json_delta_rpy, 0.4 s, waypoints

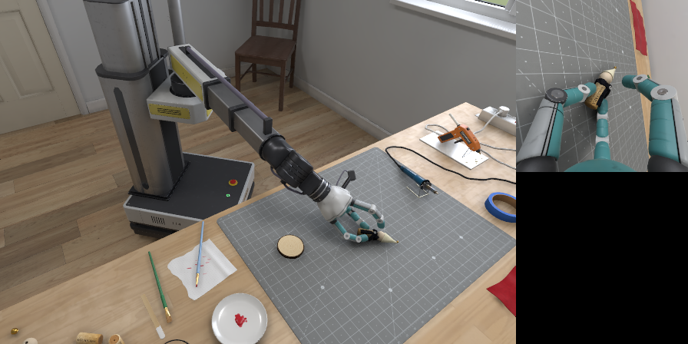R 754 -580 781, 83 -15 -54, 11 -90 42, 37, tips 0 -19 146, 36 21 147, -16 10 147. Camera 582 -1155 1437, -15 74 -66, 98 21 2

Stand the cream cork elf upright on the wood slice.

{"arm": {"position": {"x": -1.8, "y": 0.4, "z": 24.2}, "rotation": {"roll": -1.2, "pitch": -6.2, "yaw": 0.1}, "grip": 0.16, "thumb": {"thumb_x": 0.0, "thumb_y": 2.1, "thumb_z": -0.7}, "index": {"index_x": 0.0, "index_y": -0.1, "index_z": 0.1}, "middle": {"middle_x": 3.6, "middle_y": -4.2, "middle_z": -2.2}}}
